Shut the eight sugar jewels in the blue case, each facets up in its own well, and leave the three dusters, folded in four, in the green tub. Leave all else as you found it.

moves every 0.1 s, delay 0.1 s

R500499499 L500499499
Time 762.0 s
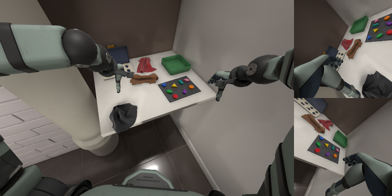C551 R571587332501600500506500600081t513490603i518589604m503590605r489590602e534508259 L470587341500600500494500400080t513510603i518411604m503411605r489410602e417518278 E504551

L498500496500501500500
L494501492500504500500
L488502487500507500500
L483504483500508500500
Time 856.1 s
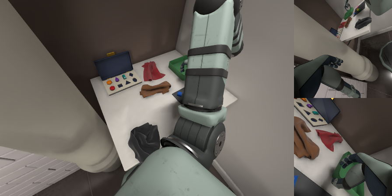C554 R559614377500600500456500590040t513513604i520565605m505566605r492534556e537521326 L403598212500600500485500401080t513510603i518411604m503410605r489410602e420574135 E454554

R541511494500502500500
R539516494
R537518494
R532518494
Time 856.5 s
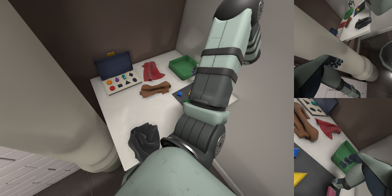C554 R576620375499600500457500590040t513513604i520565605m505566605r492534556e551526328 L403598212500600500485500401080t513510603i518411604m503410605r489410602e419574135 E454554

R526517495500501500500e519519507
R519513496e510519509
R513508497e507513506
R507504499
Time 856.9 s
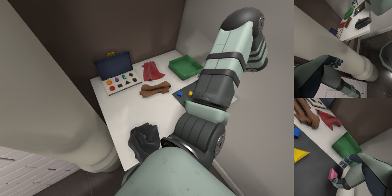C554 R586627373499600500458500591040t513513604i520565605m505566605r492534556e560535331 L403598212500600500485500401080t513510603i518411604m503410605r489410602e419574135 E454554

hold
hold
hold
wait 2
R499499498
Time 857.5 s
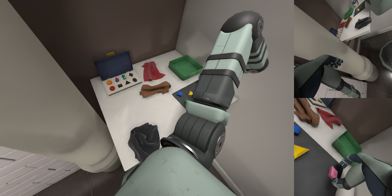C554 R588628373499600500458500591040t513513604i520565605m505566605r492534556e561536331 L403598212500600500485500401080t513510603i518411604m503410605r489410602e419574135 E454554

hold
hold
hold
R500501499
R499502499
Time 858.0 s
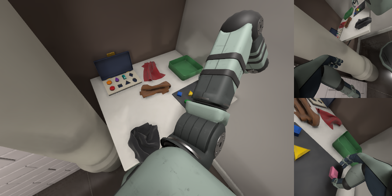C554 R587627373499600500458500591040t513513604i520565605m505566605r492534556e561536331 L403598212500600500485500401080t513510603i518411604m503410605r489410602e419574135 E454554

R499504499500501500500
R499504499
R499504499
R499504499
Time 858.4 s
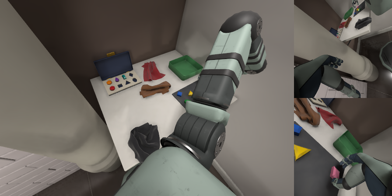C554 R587629373499600500459500591040t513513604i520565605m505566605r492534556e561537332 L403598212500600500485500401080t513510603i518411604m503410605r489410602e419574135 E454554

R500504499
R500504499
R500504500
R500504499
